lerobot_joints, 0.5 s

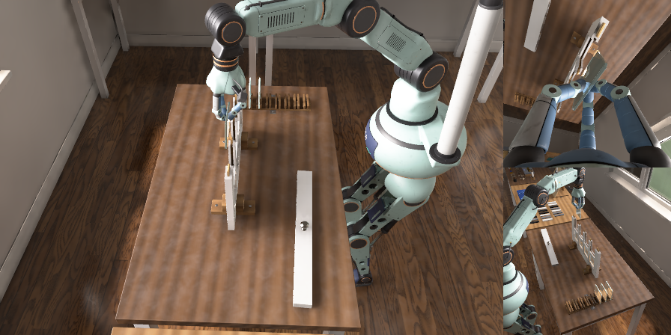R joints -27 40 44 -3 89 29, 567 279 382, 3 1 -100, 100 -3 3, 0, tips 0 -10 147, 5 5 145, -5 5 146. Torso joints 303. Base. Camera 483 1149 1097, 1 -69 -72, -100 -2 0
{"j1.pos": -26.8, "j2.pos": 39.9, "j3.pos": 43.7, "j4.pos": -2.7, "j5.pos": 89.2, "j6.pos": 28.5, "grip.pos": 0, "thumb_x.pos": 0.0, "thumb_y.pos": -9.7, "thumb_z.pos": 146.7, "index_x.pos": 5.4, "index_y.pos": 5.0, "index_z.pos": 145.5, "middle_x.pos": -5.5, "middle_y.pos": 5.0, "middle_z.pos": 145.8, "t1.pos": 302.8, "forward.pos": 0.0, "left.pos": 0.0, "turn_left.pos": 0.0}

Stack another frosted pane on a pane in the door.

{"j1.pos": -27.8, "j2.pos": 41.9, "j3.pos": 43.8, "j4.pos": -2.2, "j5.pos": 88.5, "j6.pos": 28.7, "grip.pos": 17, "thumb_x.pos": -1.0, "thumb_y.pos": 16.3, "thumb_z.pos": 129.6, "index_x.pos": -17.0, "index_y.pos": -12.5, "index_z.pos": 126.0, "middle_x.pos": 18.0, "middle_y.pos": -13.1, "middle_z.pos": 124.3, "t1.pos": 302.9, "forward.pos": 0.0, "left.pos": 0.2, "turn_left.pos": 0.0}
